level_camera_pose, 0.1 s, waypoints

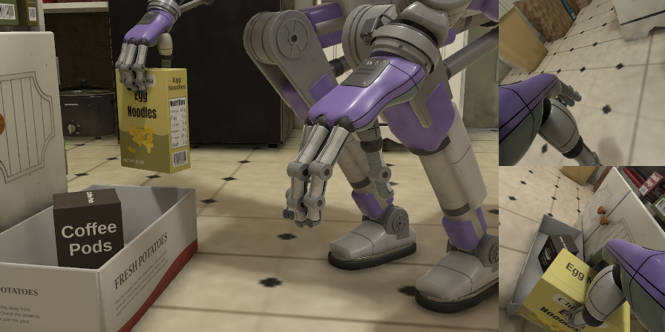R -185 93 1109, 0 100 1, -53 0 -85, 53, tips 16 11 125, 21 79 125, 4 79 125, -13 79 122. L 88 160 548, 0 100 0, 82 0 57, 96, tips 15 12 123, 21 -106 124, 4 -106 125, -13 -107 122. Camera 413, 0 22 97, 100 2 0
R454523527500600501447500415053t500500500i500500500m500500500r500500500 L522540387500600500582500557096t500500500i500500500m500500500r500500500

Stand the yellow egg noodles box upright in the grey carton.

R446526510500600500472500404039t500530494i499483497m500490498r501496500
